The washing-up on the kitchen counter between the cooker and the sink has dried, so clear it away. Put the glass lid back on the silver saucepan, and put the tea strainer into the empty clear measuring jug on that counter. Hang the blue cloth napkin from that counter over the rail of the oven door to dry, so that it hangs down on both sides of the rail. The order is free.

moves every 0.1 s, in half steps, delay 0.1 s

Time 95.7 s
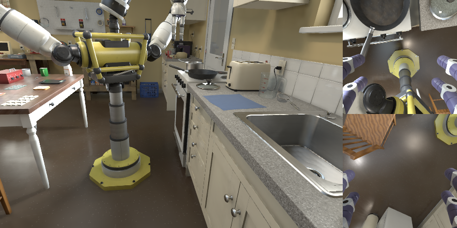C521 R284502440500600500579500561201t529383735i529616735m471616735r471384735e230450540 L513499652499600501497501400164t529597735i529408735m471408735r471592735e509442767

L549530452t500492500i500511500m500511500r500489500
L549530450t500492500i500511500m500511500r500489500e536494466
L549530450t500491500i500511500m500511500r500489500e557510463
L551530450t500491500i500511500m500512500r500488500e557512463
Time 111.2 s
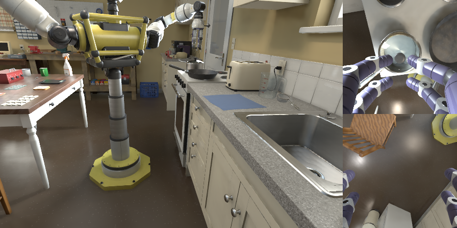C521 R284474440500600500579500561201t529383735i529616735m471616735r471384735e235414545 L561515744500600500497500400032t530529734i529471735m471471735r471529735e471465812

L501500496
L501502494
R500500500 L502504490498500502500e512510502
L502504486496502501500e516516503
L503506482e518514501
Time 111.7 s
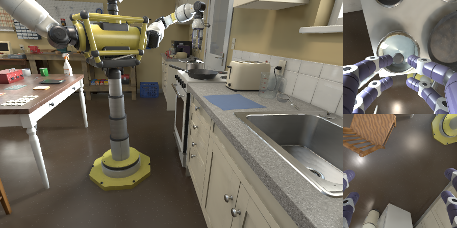C521 R284474440500600500579500561201t529383735i529616735m471616735r471384735e235414545 L561516743499600499497499400032t530529734i529471735m471471735r471529735e472466812

L504506478496502501500e520514501
L504506474496502501500e524518502
L505508472493502503500e530522501
L505510468493502503500e532524501
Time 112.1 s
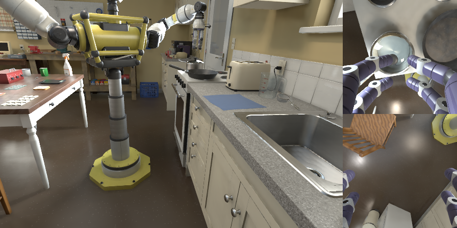C521 R284474440500600500579500561201t529383735i529616735m471616735r471384735e235414545 L562517738499600496495496400032t530529734i529471735m471471735r471529735e476469813

L506508465493502503500e536524500
L505508458493504503500e541526499
L503508456491504503500e541532499
L502508454491504503500e543532497
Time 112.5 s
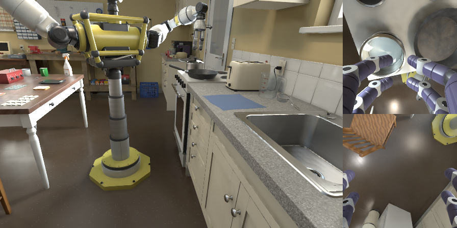C521 R284474440500600500579500561201t529383735i529616735m471616735r471384735e236414545 L563519730496600492493491401032t530529734i529471735m471471735r471529735e484474813

L502508452491504505500e547532496
L501506447491506505500e552534493
L501504445491506505500e552532491
L498502441491506505500e557532487
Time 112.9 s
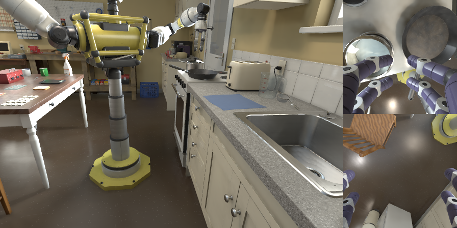C521 R284474440500600500579500561201t529383735i529616735m471616735r471384735e236414545 L563520719494599486490485402032t530529734i529471735m471471735r471529735e493481812

L496500440491506505500e559536486
L495500436491506505500e562536482
L494498438491508505500e563532478
L491494434491508507500e567534475
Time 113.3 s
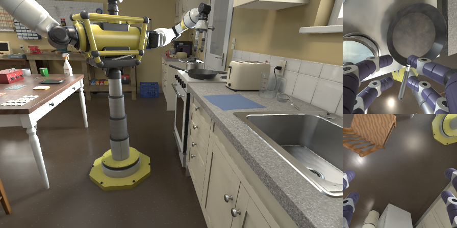C521 R284474440500600500579500561201t529383735i529616735m471616735r471384735e236414545 L562520706490598481487480403032t530529734i529471735m471471735r471529735e506487809

L489492433491508507500e568528469
L487490433493508505500e566530471
L485488433493510505500e569528465
L481484432493510505500e570526461
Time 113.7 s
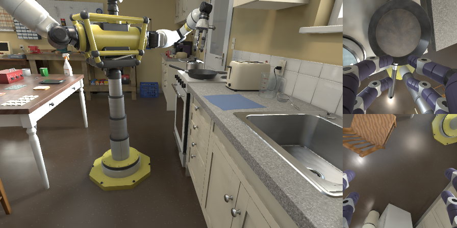C521 R284474440500600500579500561201t529383735i529616735m471616735r471384735e236414545 L559518691486596477481474405032t530529734i529471735m471471735r471529735e520494803

L479484434493510505500e566520458
L477480435493510505500e567520455
L473478434495510505500e567512451
L471476434495510503500e565512450
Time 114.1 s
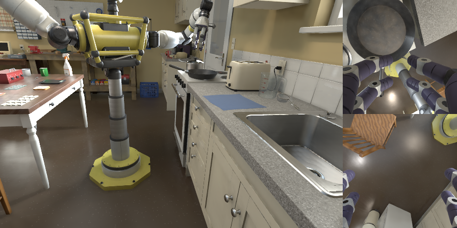C521 R284474440500600500579500561201t529383735i529616735m471616735r471384735e236414545 L555514677482595474475470408032t530529734i529471735m471471735r471529735e535498794

L468476436495510503500e562506448
L466474439495512503500e563504442
L463472443498512502500e561500439
L462470447498512502500e557494437
